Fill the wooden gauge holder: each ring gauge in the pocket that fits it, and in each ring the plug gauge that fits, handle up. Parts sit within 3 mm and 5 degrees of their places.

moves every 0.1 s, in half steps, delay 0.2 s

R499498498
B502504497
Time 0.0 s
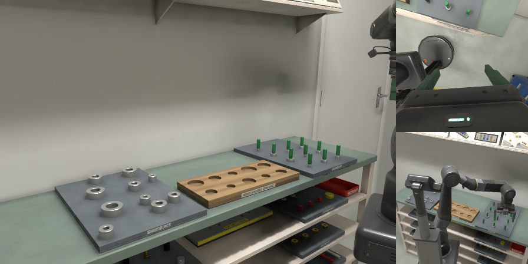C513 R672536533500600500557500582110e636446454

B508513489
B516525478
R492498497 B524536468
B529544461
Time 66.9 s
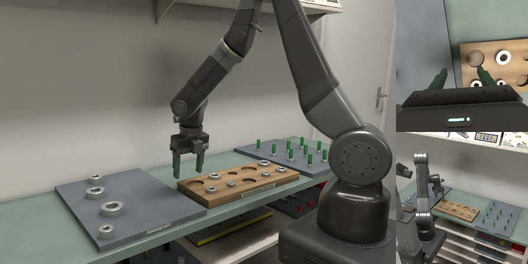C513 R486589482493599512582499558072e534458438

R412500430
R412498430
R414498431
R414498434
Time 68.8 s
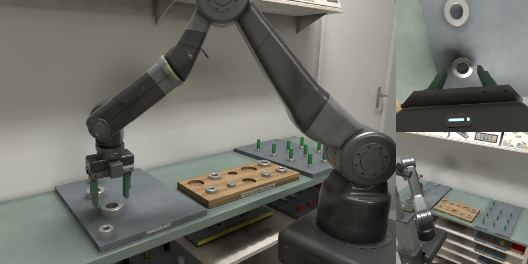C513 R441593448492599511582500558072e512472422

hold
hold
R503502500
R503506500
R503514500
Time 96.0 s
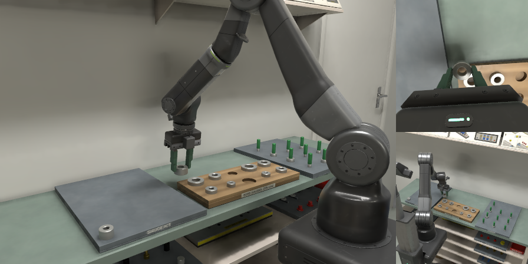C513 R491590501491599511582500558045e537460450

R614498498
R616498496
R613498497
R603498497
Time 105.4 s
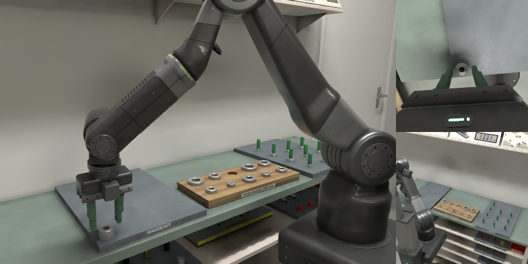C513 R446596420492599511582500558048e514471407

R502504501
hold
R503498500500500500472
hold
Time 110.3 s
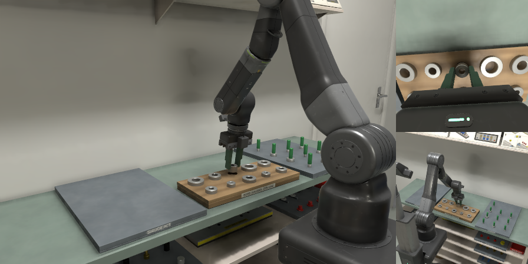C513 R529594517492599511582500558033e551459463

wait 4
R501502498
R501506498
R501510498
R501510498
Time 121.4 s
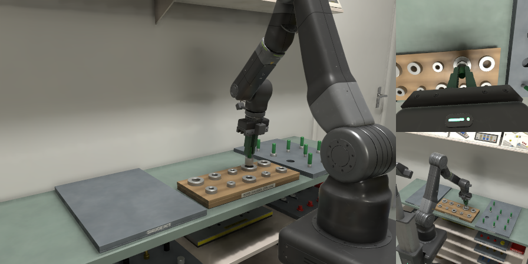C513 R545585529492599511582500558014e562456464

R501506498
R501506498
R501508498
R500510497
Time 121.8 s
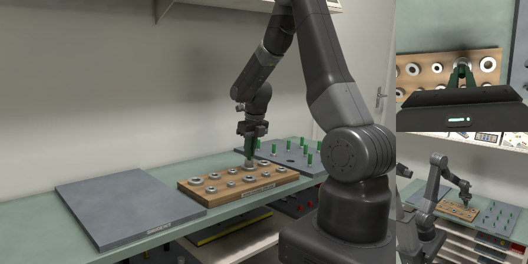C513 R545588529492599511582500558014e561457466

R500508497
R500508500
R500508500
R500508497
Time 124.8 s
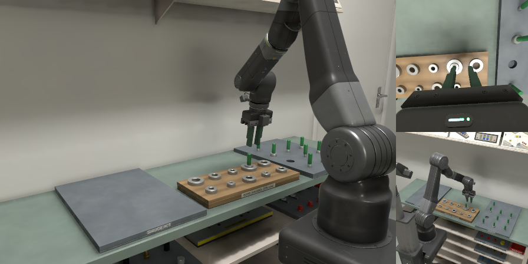C513 R552579539491599511582501558029e566456467

R561498583
R560498582
R558498580
R556500574
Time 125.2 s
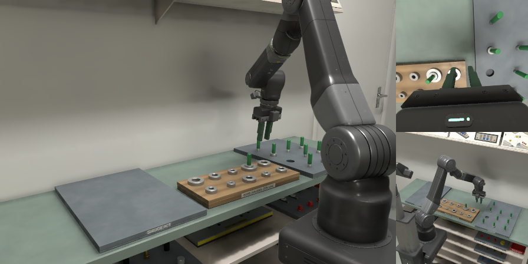C513 R565579557491599511582501558029e571462479

R550506565
R541512553
R528520537
R517522522
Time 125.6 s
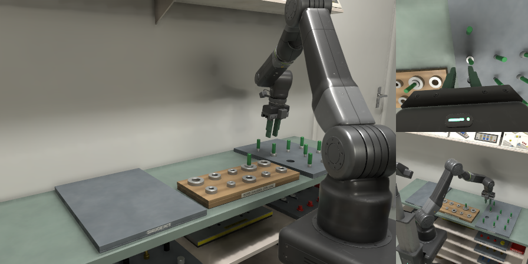C513 R576580572491599511582501558029e576469489

R507518510
R503512502
hold
hold
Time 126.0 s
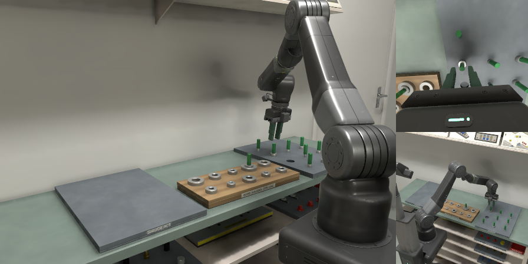C513 R578584575492599511582501558029e576473493

R500498497
hold
hold
hold
R498498496
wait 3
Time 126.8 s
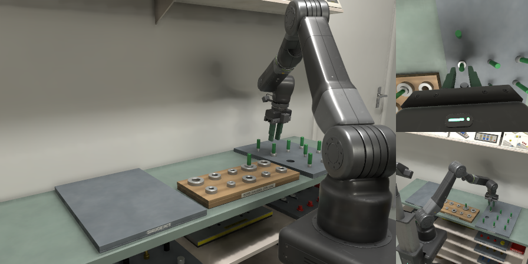C513 R578585575492599511582500558029e576473493

R501508496
R499520494
R498536496
R500546497
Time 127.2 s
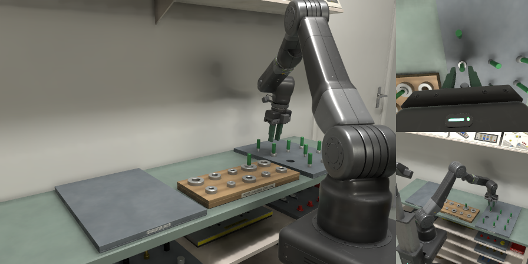C513 R578587575492599511582500558029e576474494

R500540497
R500522497
R500508497
hold
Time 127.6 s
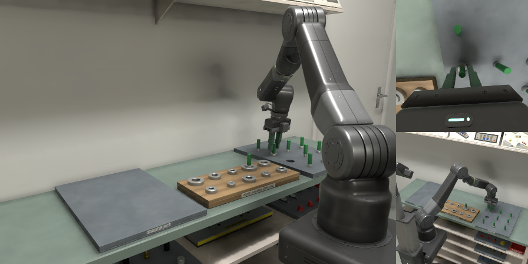C513 R578595575492599511582501558029e576477497

hold
R500498497501500498471
hold
R500498497500500500500
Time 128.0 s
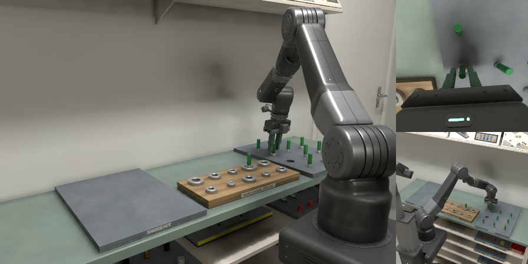C513 R578595575492599511582500558029e575477497

hold
hold
hold
hold
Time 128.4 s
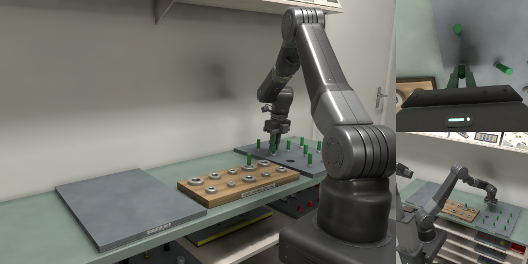C513 R578595575492599511582500558014e575478497

hold
R500488497
R500476497
R500460497
R496450495
R484444484
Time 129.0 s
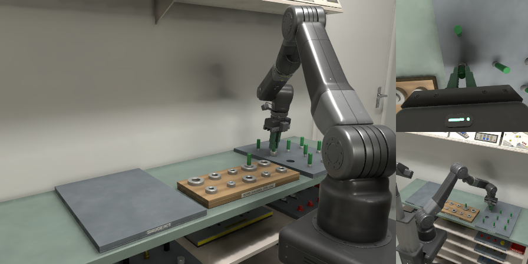C513 R578590575492599511582500558014e576475495

R470444466
R448456446
R430470429
R421486422
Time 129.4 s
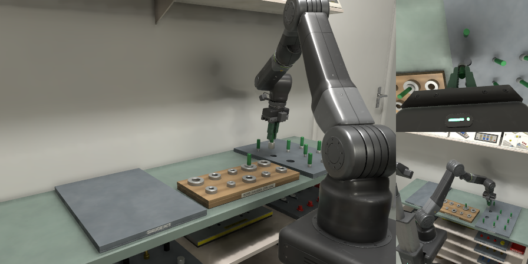C513 R571581569492599511582500558014e573468487

R420494419
R420498419
R420496419
R420496419
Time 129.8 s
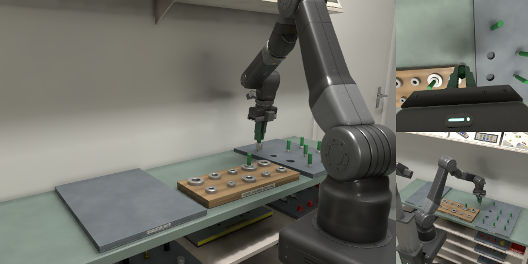C513 R554579552492599511582500558014e566461475

R420498419
R420498419
R422498420
R422498420
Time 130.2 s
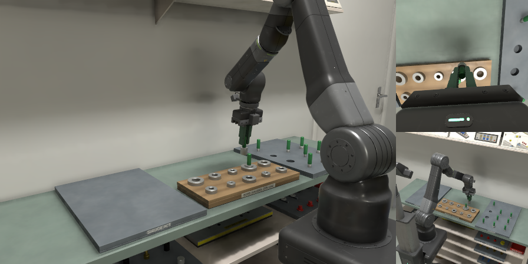C513 R537579535492599511582500558014e560456464

R420498419
R420498419
R422498420
R423498421
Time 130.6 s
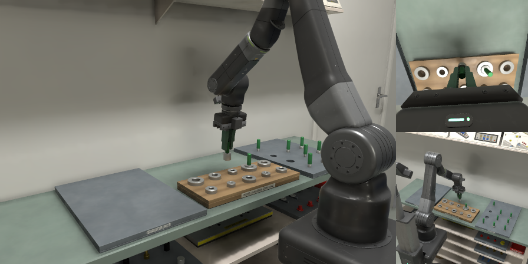C513 R518579516493599512582499558014e554454455

R425498422
R430500429
R439504437
R456516454
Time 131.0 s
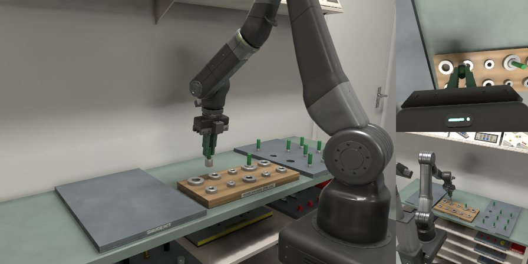C513 R504579502493599512582499558014e548453446

R472524470
R486524485
R495516494
R501508498
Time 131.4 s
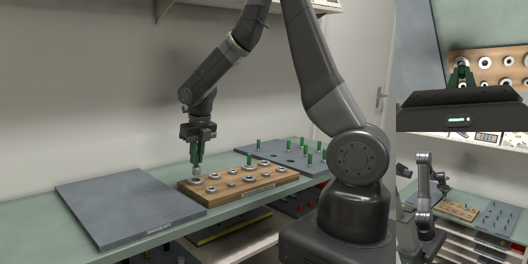C513 R496584495492599511582500558014e542455445

hold
hold
hold
hold
R503498500
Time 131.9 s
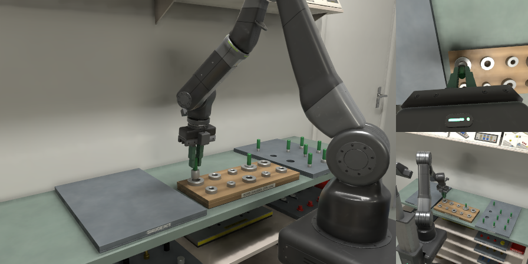C513 R496585495492599511582500558014e541456445

R504498501
hold
hold
R503498500
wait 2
R501502498
R501506498
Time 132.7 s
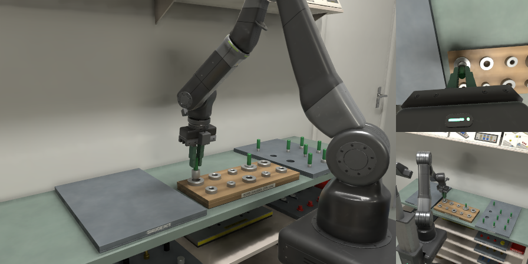C513 R497585495492599511582500558014e541456445

R501508498
R501508498
R503508500
R503508500
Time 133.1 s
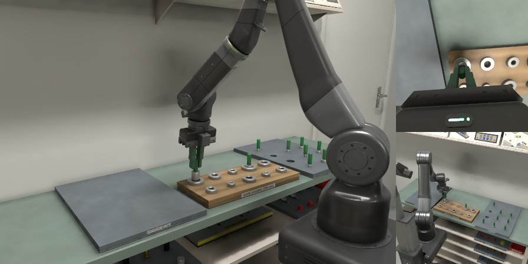C513 R496587495492599511582500558014e540457446

R503508500
R501508498
R501508498
R501508498
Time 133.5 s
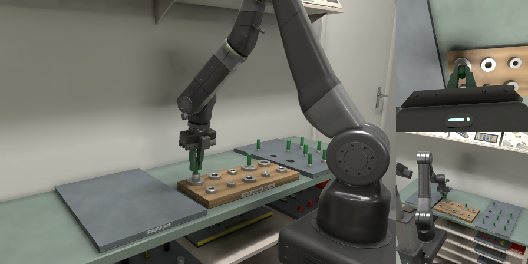C513 R496589495492599511582500558014e539458447

R503508500
R503508500
R501508498
R501508498
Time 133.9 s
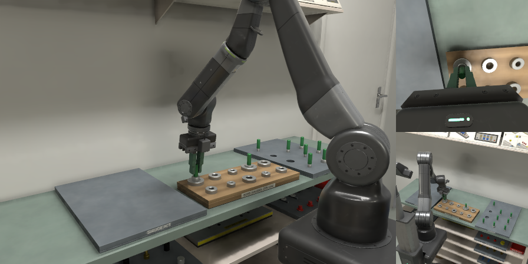C513 R497591495492599511582500558014e537459448

hold
hold
R501502498500500500512
hold
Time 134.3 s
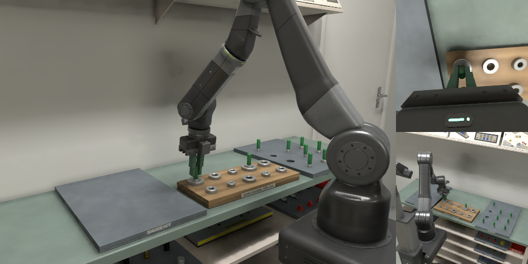C513 R496592495492599511582500558014e537459448

hold
hold
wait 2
R503496500
R503486500
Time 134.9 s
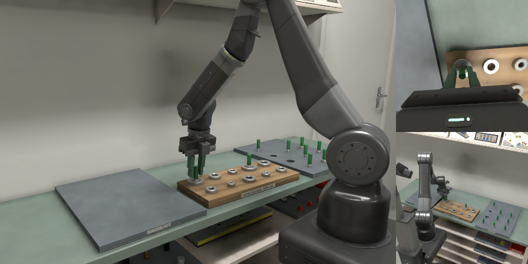C513 R496593495492599511582500558026e536459448

R503472500
R503454500
R506442502500500500503
R521446508
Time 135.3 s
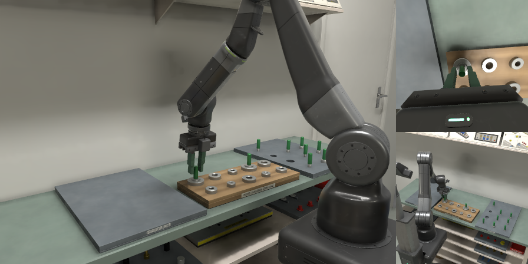C513 R497587495492599511582500558026e540457446

R543460516
R571476528
R592490536
R603496541
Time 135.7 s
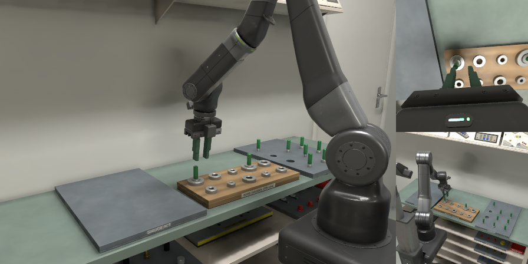C513 R505579499492599511582500558029e549452444

R608498542
R608500542
R605500542
R606500544
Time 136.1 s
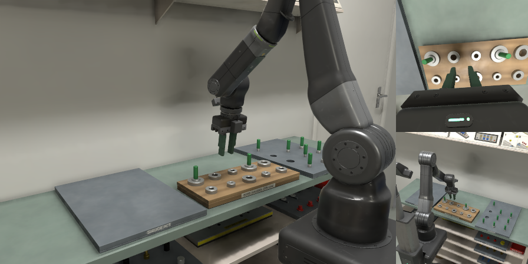C513 R527578508492599511582501558029e559450448

R608500542
R608500542
R605498542
R605500542
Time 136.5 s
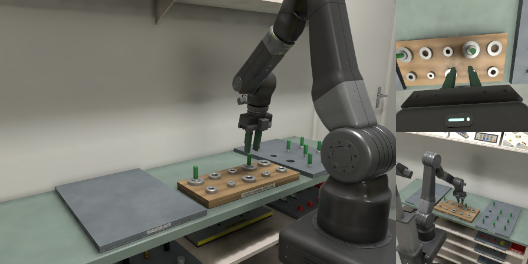C513 R553579518491599511582501558029e568450452

R606500544
R606500544
R606500544
R605500542
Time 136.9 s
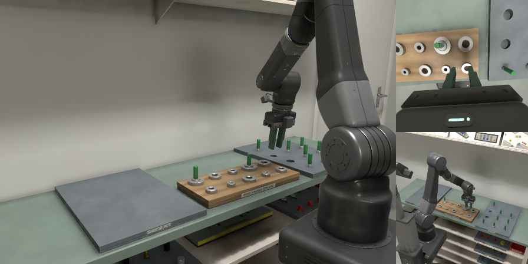C513 R572579526491599511582501558029e576451459

R603500541
R594502537
R583508532
R561518524
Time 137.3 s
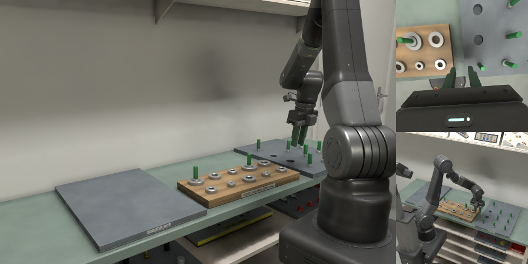C513 R594579535491599511582501558029e585454466

R542524517
R521522508
R508518503
R501510498
